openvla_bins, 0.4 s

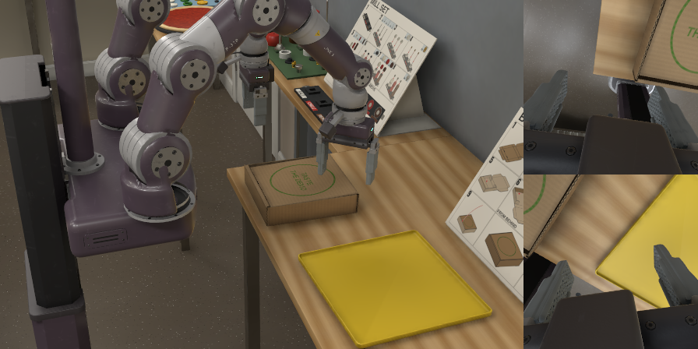R 175 -5 1634, 0 87 48, 92 19 -35, 94. L -18 -152 1904, 0 87 49, 27 47 -84, 94. Base. Camera 1896, -1 -87 -49

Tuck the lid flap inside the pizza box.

done
